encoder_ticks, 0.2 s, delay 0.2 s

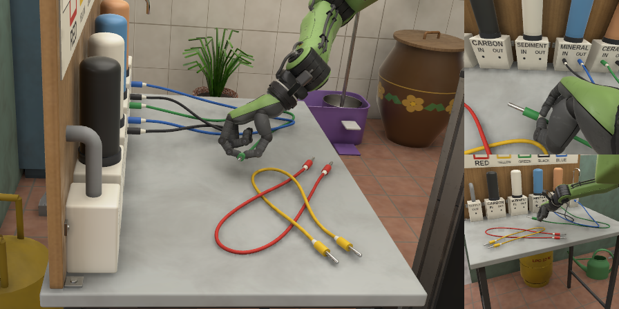R joints -29 50 115 -57 116, 391 -415 812, 45 20 -87, 36 -93 -2, 0, tips 18 36 106, 19 53 108, 7 44 64, -10 41 57. Torso joints 720. Base. Camera 1356 91 1317, -80 -43 -41, -51 85 9
1716,2616,3353,1402,3368,0,18,36,106,19,53,108,7,44,64,-10,41,57,720,0,0,2048

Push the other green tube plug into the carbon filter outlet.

1818,2549,3352,1271,3358,0,20,53,96,22,37,97,7,45,63,-10,42,56,720,0,0,2048
